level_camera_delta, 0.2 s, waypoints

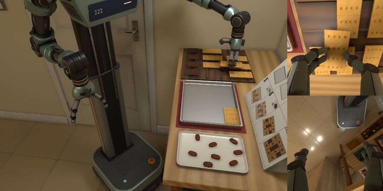R -267 630 701, 0 100 0, 77 0 64, 126, tips 0 -75 146, 12 74 147, -12 74 147. L 443 661 1089, 0 100 0, 26 0 97, 39, tips 0 29 146, 12 -28 146, -12 -28 146. Base. Camera 728, -4 62 78, 100 6 0

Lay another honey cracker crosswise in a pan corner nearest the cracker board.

R500500499500500500500i500500500m500500500 L454501413500498500485t500494499i500505499m500505499 B501500500
